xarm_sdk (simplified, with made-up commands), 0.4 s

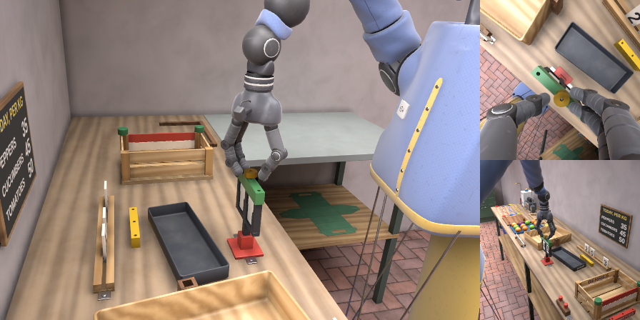R 571 137 212, 0 0 -100, 80 -60 0, 34, tips 0 -29 176, 15 27 178, -15 28 178. Base. Camera 681 945 560, -9 -92 -38, -100 8 6
arm.set_servo_cartesian([570.9, 137.5, 212.3, -179.8, 0.1, 52.8])
arm.set_gripper_position(191)
arm.move_thumb(0.0, -29.2, 175.9)
arm.move_index(15.2, 27.0, 177.7)
arm.move_middle(-15.2, 27.8, 177.7)
base.move(0.0, 0.0, 0.0)

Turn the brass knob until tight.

arm.set_servo_cartesian([570.6, 136.1, 212.1, -179.8, 0.0, 91.5])
arm.set_gripper_position(189)
arm.move_thumb(0.0, -29.0, 175.9)
arm.move_index(15.2, 26.3, 177.7)
arm.move_middle(-15.2, 27.6, 177.7)
